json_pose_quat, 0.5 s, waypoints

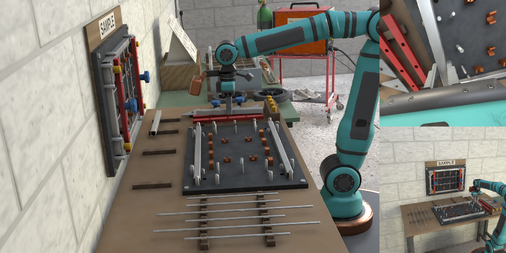R 482 15 91, 0 0 -100, 0 100 0, 20. Camera 380 1728 663, 14 -93 -34, -99 -12 -8
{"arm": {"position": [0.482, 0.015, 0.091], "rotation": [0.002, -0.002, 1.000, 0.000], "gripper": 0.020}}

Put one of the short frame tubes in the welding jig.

{"arm": {"position": [0.467, 0.020, 0.070], "rotation": [0.002, -0.046, 0.999, 0.000], "gripper": 0.000}}
